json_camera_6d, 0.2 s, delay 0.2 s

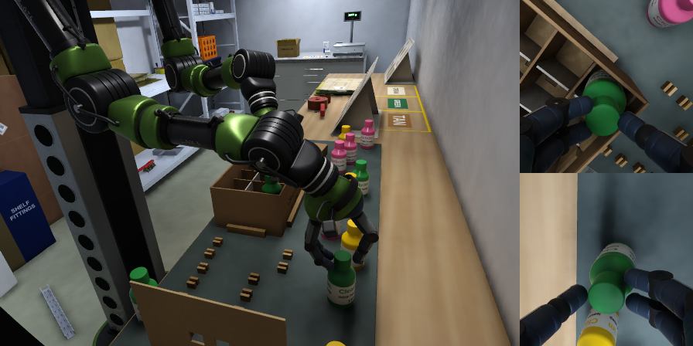R 141 143 545, 24 88 41, -96 14 25, 31, tips 0 -25 146, 12 23 147, -12 23 146. L 25 0 731, 9 89 45, 28 41 -87, 19, tips 0 18 144, 12 -19 146, -12 -18 146. Base. Camera 496, -7 -89 -45
{"right": {"position": [0.141, 0.143, 0.545], "rotation": [-0.166, 0.454, -0.876, -0.957, 0.140, 0.254], "gripper": 0.031, "thumb": [0.000, -0.025, 0.146], "index": [0.012, 0.023, 0.147], "middle": [-0.012, 0.023, 0.146]}, "left": {"position": [0.025, 0.000, 0.731], "rotation": [0.956, -0.202, 0.214, 0.281, 0.408, -0.869], "gripper": 0.019, "thumb": [0.000, 0.018, 0.144], "index": [0.012, -0.019, 0.146], "middle": [-0.012, -0.018, 0.146]}, "base": [0.000, 0.000, 0.000]}

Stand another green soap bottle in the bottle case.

{"right": {"position": [0.141, 0.143, 0.544], "rotation": [-0.166, 0.455, -0.875, -0.957, 0.140, 0.254], "gripper": 0.031, "thumb": [0.000, -0.024, 0.146], "index": [0.012, 0.024, 0.146], "middle": [-0.012, 0.023, 0.146]}, "left": {"position": [0.028, 0.038, 0.751], "rotation": [0.954, -0.215, 0.209, 0.280, 0.385, -0.879], "gripper": 0.004, "thumb": [0.000, 0.004, 0.140], "index": [0.012, -0.008, 0.142], "middle": [-0.012, -0.007, 0.142]}, "base": [0.000, 0.000, 0.000]}
